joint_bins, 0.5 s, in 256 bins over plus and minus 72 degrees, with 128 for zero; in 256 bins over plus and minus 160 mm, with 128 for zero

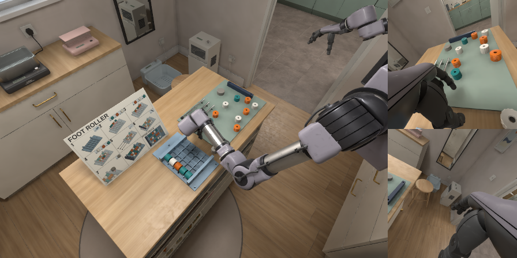R joints -30 114 127 40 -34 81, 487 -386 1201, 0 0 -100, 100 0 0, 96, tips 15 -12 123, 26 105 124, 5 106 125, -16 106 122, -40 102 103. L joints 11 23 85 56 -75 -42, 491 322 925, -10 -15 -98, -75 66 -2, 33, tips 15 -14 124, 23 -79 126, 5 -43 74, -11 -40 66, -27 -38 59. Torso joints 781. Base. Camera -32 679 1837, 50 -29 -81, -50 -86 0

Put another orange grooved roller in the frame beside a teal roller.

128 128 128 128 128 128 255 128 128 128 128 128 128 128 128 128 128 128 128 128 128 128 153 105 98 105 133 150 86 128 128 128 128 128 128 128 128 128 128 128 128 128 128 128 128 128 128 128
